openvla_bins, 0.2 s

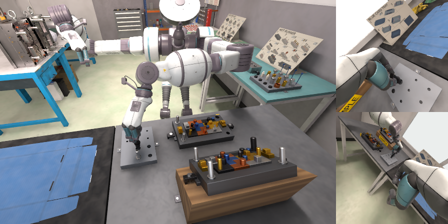R -444 -254 818, 1 77 64, 57 52 -64, 10, tips 24 37 133, 26 80 136, 9 54 93. L -130 100 614, -1 79 61, 24 -60 77, 1, tips 22 -40 153, 25 -74 155, 8 -51 83. Base. Camera 573, -1 -77 -64

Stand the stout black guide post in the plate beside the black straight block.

128 128 128 128 128 128 21 128 128 128 128 128 128 128 128 128 145 114 127 128 128 128 0 128 128 128 128 128 128 128 128 128 128 128 128
